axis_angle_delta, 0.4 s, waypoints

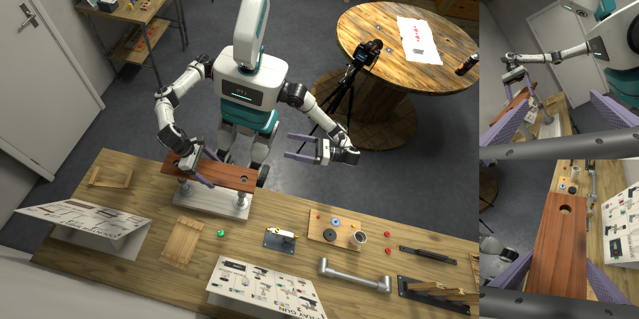R 555 48 308, -9 57 -82, 99 15 0, 100. L 317 286 334, 13 -99 -7, -94 -10 -32, 128. Base. Camera 942 266 1194, -48 -15 -87, -37 93 5

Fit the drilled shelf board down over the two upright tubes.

right position: 0.0 0.0 -0.9; rotation: 0.81 -0.07 0.59 0.9; gripper: 9.0
left position: 0.0 0.0 0.0
